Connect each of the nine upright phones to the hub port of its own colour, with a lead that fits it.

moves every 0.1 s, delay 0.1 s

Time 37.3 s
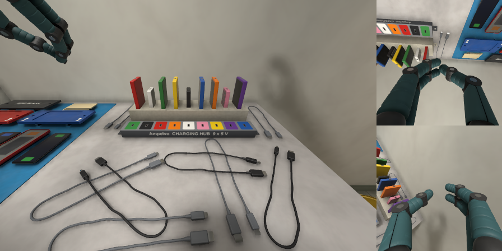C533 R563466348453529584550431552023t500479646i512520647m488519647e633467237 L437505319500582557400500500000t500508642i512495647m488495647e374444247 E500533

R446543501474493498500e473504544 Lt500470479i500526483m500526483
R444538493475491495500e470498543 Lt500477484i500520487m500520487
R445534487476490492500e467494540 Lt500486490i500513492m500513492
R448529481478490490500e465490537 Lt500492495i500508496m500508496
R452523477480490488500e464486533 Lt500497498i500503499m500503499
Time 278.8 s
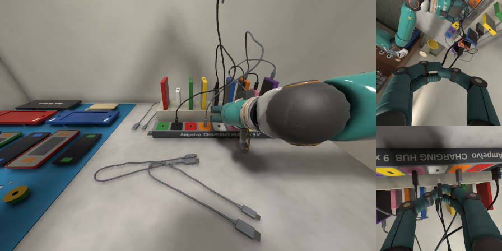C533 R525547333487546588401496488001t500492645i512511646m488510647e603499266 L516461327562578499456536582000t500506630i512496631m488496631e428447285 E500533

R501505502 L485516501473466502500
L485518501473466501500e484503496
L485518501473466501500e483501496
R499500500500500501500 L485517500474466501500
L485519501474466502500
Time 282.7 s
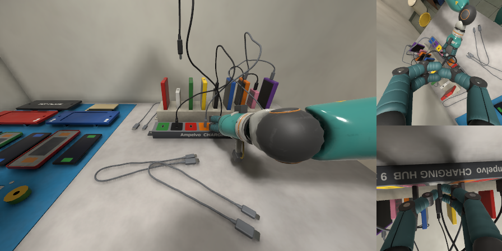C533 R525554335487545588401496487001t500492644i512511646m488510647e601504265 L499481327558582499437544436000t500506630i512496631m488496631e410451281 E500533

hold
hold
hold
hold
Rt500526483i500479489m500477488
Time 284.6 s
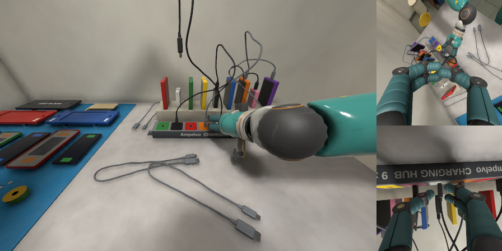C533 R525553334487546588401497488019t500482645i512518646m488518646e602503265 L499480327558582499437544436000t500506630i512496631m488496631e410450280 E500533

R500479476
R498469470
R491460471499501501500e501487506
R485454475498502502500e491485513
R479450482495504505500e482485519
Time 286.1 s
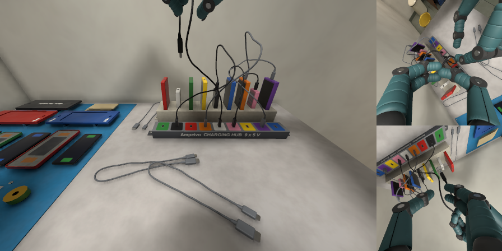C533 R500488315494570571409467525019t500482645i512518646m488518646e575467285 L499480327558582499437544436000t500506630i512496631m488496631e410450280 E500533

R500497502499501501500
R500500500500500500500
L500500500
hold
hold
hold
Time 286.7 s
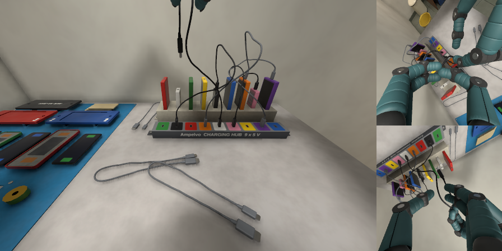C533 R500486315494571570409467526019t500482645i512518646m488518646e575462285 L499480327558582499437544436000t500506630i512496631m488496631e410450280 E500533

L501500500497500503500
L501500500494500507500
L502499501493500509500
L501500501493500509500
L501500500493500508500
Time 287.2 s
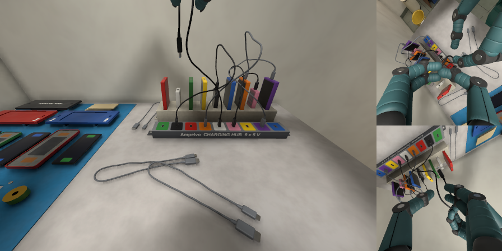C533 R500486315494571571409467526019t500482645i512518646m488518646e575463285 L499480327549587492433532433000t500506630i512496631m488496631e416448282 E500533

L501500500493500508500
L501500501493500509500
L501500501493500509500
L501500500493500508500
L501501500493500508500
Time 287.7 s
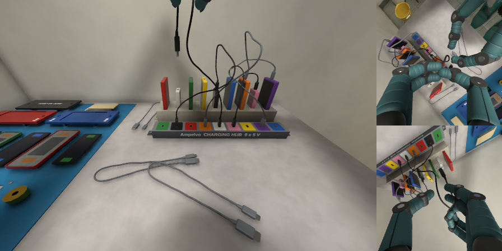C533 R500486315494571570409467526019t500482645i512518646m488518646e575463285 L499480328535592480429512430000t500506630i512496631m488496631e429445284 E500533

hold
L500500500499500502500
hold
hold
hold
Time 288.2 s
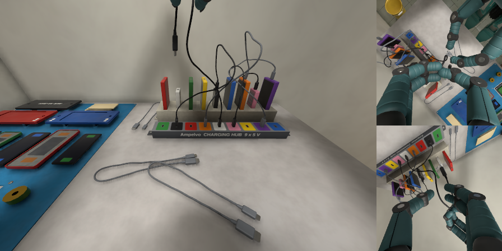C533 R500486315494571571409467526019t500482645i512518646m488518646e575463285 L499480327530592476429504430000t500506630i512496631m488496631e437444285 E500533

hold
hold
hold
hold
R498505500499499501500t500493500i500506500m500506500e501499499
R496510500497498501500e503498499
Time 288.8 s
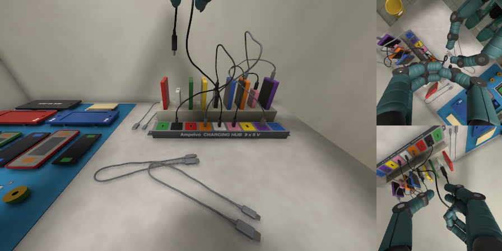C533 R500486315494571570409467526020t500481645i512518647m488518646e575462285 L499480327530592476429505430000t500506630i512496631m488496631e436444284 E500533

R493516503495496502500e505499499
R490519507494494503500e505505499
R490520513494493503500
R490516517494493503500
R493511516495495502500
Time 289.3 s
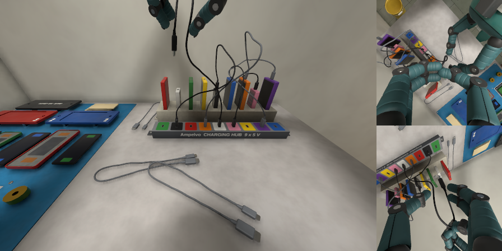C533 R495495318486576563409465522032t500475645i512523647m488524646e577464285 L499480327530592476429505430000t500506630i512496631m488496631e437444284 E500533

R495506511497496501500
R498502506498498501500
hold
hold
hold
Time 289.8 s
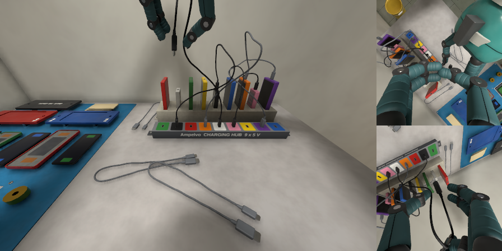C533 R493498323481579558408464519032t500475645i512524647m488524646e578467285 L499480327530592476429505430000t500506630i512496631m488496631e437444284 E500533

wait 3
R499500499t500504500i500495500m500496500
hold
R499499499t500504500i500495500m500496500
Rt500504500i500495500m500496500
Rt500504500i500495500m500496500
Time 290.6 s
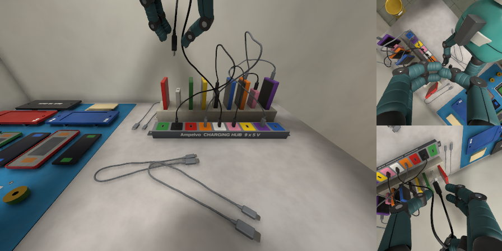C533 R493498323481579558408464519024t500478645i512519647m488520646e577467285 L499480327530592476429505430000t500506630i512496631m488496631e437444284 E500533

Rt500504500i500495500m500496500
Rt500504500i500495500m500496500
Rt500504500i500495500m500496500
Rt500504500i500495500m500496500
Rt500504500i500495500m500496500
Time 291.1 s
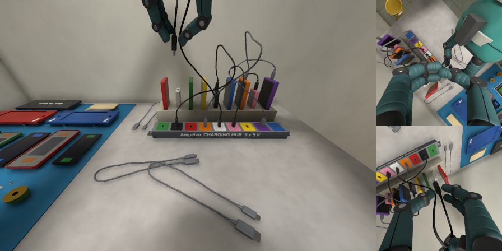C533 R493498323481579558408464519012t500484645i512512647m488515646e577467285 L499480327530592476429505430000t500506630i512496631m488496631e437444284 E500533

Rt500504500i500495500m500496500
Rt500505500i500494500m500496500
Rt500499500i500500499m500496500
Ri500500499m500496501
Rm500496501
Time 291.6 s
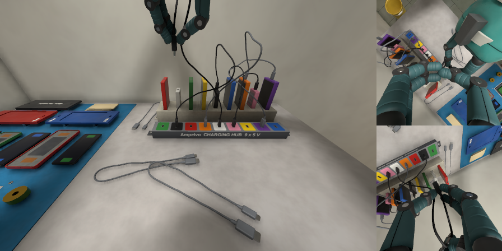C533 R493498323481579558408464519005t500487646i512509648m488509646e577467285 L499480327530592476429505430000t500506630i512496631m488496631e437444284 E500533

Rm500495500
Rm500494500
Rt500507498i500495498m500495498
Rt500519491i500485493m500487492
Rt500524488i500480491m500483490
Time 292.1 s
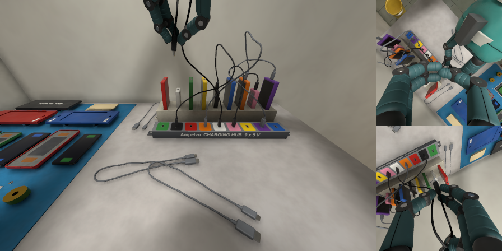C533 R493498323481579558408464519002t500486645i512508647m488502647e577467285 L499480327530592476429505430000t500506630i512496631m488496631e437444284 E500533

Rt500522488
Ri500480490
Rm500489494
Rt500515492i500485493m500495497
Rt500505498i500495497m500507501
Rt500497501i500503499m500514503
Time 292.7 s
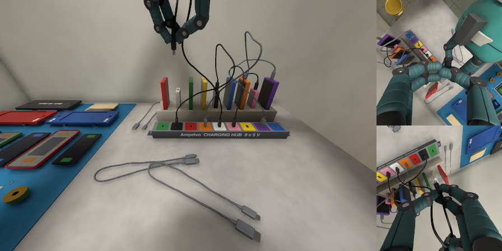C533 R493498323481579558408464519000t500491644i512508647m488497643e577467285 L499480327530592476429505430000t500506630i512496631m488497631e437444284 E500533

Rt500496501i500503499m500514503
Rt500496502i500502500m500513503
Rt500497501i500501500m500505501
Rt500499500m500501500
hold
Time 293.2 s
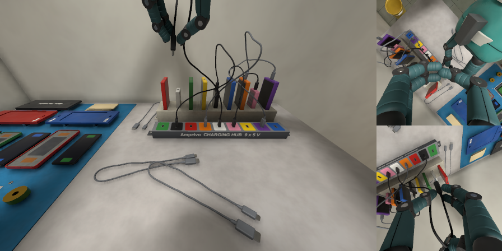C533 R493498323481579558408464519009t500486646i512512646m488513647e577467285 L499480328530592476429505430000t500506630i512496631m488497631e437444284 E500533

Rt500501500
hold
hold
Ri500499500
Rt500505500i500496500m500495500
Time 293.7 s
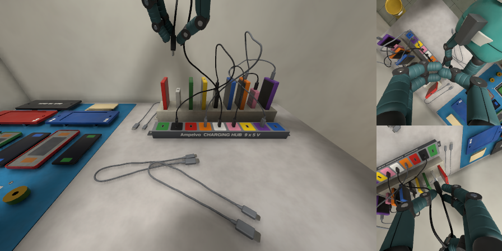C533 R493498323481579558408464519008t500487646i512512646m488513647e577467285 L499480327530592476429505430000t500506630i512496631m488497631e437444284 E500533

hold
Rt500505500i500495500m500495500
Rt500499500i500500499m500495500
Rt500499499i500500499m500495500
Rm500494500
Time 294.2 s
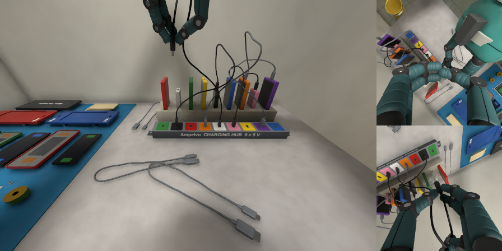C533 R493498323481579558408464519003t500489646i512511647m488507647e577467285 L499480327530592476429505430000t500506630i512496631m488497631e437444284 E500533

Rm500494500
Rt500512495i500492497m500492496
Rt500520490i500485494m500488492
Rt500516493i500488495m500492494
Rt500517492i500485494m500491495
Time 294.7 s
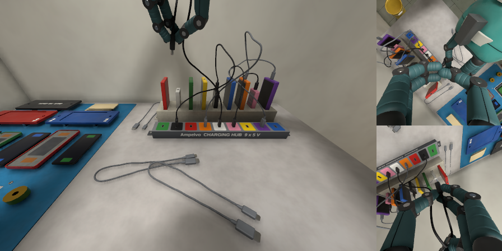C533 R493498323481579558408464519000t500492644i512511646m488500645e577467285 L499480327530592476429505430000t500506630i512496631m488497631e437444284 E500533

Rt500514493i500487495m500493496
Rt500513494i500488495m500493497
hold
hold
hold
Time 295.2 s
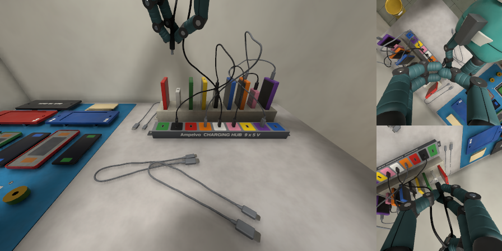C533 R493498323481579558408464519000t500493644i512511647m488500645e577467285 L499480327530592476429505430000t500506630i512496631m488497631e437444284 E500533

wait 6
Rt500511494i500488495m500494497
Rt500505497i500493497m500501499
Rt500497500i500498499m500509501
Rt500494501i500501500m500512502
Rt500494501m500512502
Rt500496501m500506501
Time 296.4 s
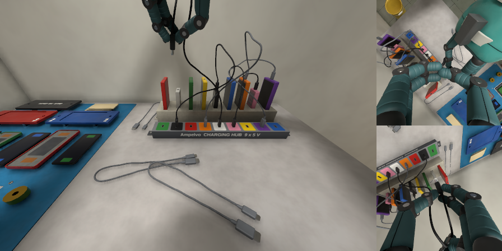C533 R493498323481579558408464519003t500489645i512512647m488507646e577467285 L499480327530592476429505430000t500506630i512496631m488497631e437444284 E500533

Rt500499500m500502500
hold
hold
Ri500499500
hold
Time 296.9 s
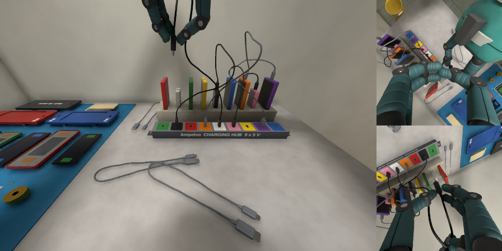C533 R493498323481579558408464519009t500487645i512512647m488512646e577467285 L499480328530592476429505430000t500506630i512496631m488497631e437444284 E500533

hold
Rt500504500i500495500m500495500
hold
Rt500504500i500495500m500495500
R499500500t500499500i500500499m500495500
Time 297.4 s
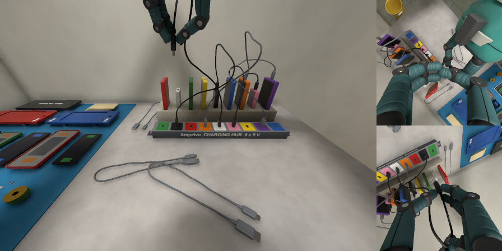C533 R493498323481579558408464519004t500488646i512510647m488509647e577467285 L499480327530592476429505430000t500506630i512496631m488497631e437444284 E500533

Rm500495500
Rm500495500
Rm500494500
Rt500512495i500491497m500492496
Rt500520490i500484493m500487492
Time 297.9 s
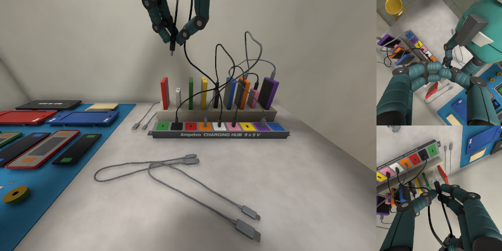C533 R493498323481579558408464519003t500487646i512511647m488503647e577467285 L499480327530592476429505430000t500506630i512496631m488497631e437444284 E500533

Rt500516493i500487495m500492494
Rt500517492i500485494m500491495
Rt500519490i500482492m500490494
Rt500520489i500481491m500488493
hold
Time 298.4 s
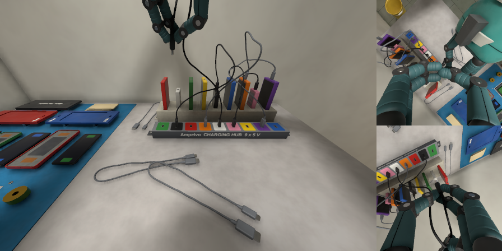C533 R493498323481579558408464519000t500492644i512510647m488499644e577467285 L499480327530592476429505430000t500506630i512496631m488497631e437444284 E500533

hold
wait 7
Rt500517490i500482492m500491495
Rt500509496i500490496m500500499
Rt500498500i500499499m500510502
Rt500495502i500501500m500513503
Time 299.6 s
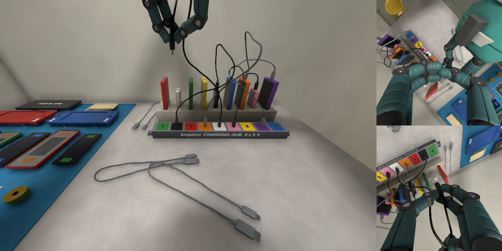C533 R493498323481579558408464519000t500492644i512511647m488500644e577467285 L499480327530592476429505430000t500506630i512496631m488497631e436444284 E500533

Rt500494502i500501500m500513503
Rt500495501i500500499m500508501
Rt500498500m500502500
hold
Rt500501500
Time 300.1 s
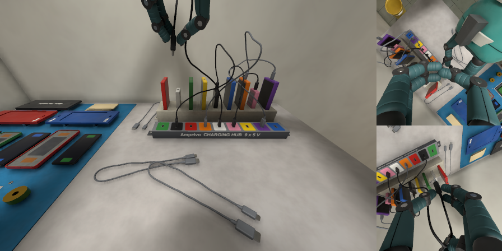C533 R493498323481579558408464519009t500486646i512512646m488513647e577467285 L499480328530592476429505430000t500506630i512496631m488497631e437444284 E500533

Ri500500501
hold
hold
hold
Rt500505500i500494500m500495500
hold
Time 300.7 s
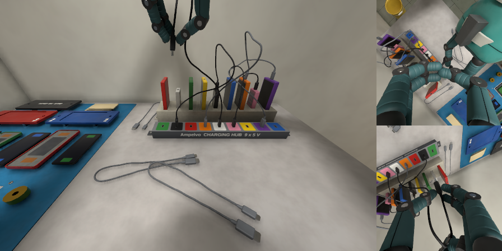C533 R493498323481579558408464519008t500487646i512512647m488512646e577467285 L499480327530592476429505430000t500506630i512496631m488497631e437444284 E500533

Rt500503500i500497499m500495500
Rt500500499i500499499m500495500
Rm500495500
Rm500495500
Ri500498499
